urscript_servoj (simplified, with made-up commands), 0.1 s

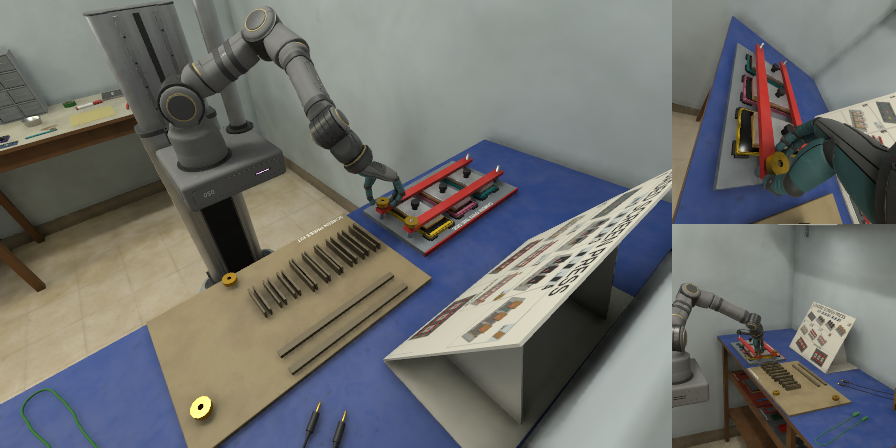R joints -71 60 -64 100 -76 -53 92, 503 262 844, 0 0 -100, 64 77 0, 33, tips 12 16 105, 20 61 105, 5 62 105. Torso joints 522. Base. Camera 941 -152 1288, -64 41 -64, 59 80 -9
servoj([-1.2444, 1.0475, -1.1102, 1.7386, -1.3331, -0.9250, 1.6089])
rq_move(151)
set_thumb([0.012, 0.016, 0.105])
set_index([0.020, 0.061, 0.105])
set_middle([0.005, 0.062, 0.105])
set_torso([0.522])
set_base([0.000, 0.000, 0.0000])

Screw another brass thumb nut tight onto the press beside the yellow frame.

servoj([-1.2411, 1.0474, -1.1109, 1.7371, -1.3350, -0.9274, 1.6083])
rq_move(148)
set_index([0.020, 0.063, 0.105])
set_middle([0.005, 0.063, 0.105])
set_base([0.000, 0.000, 0.0001])
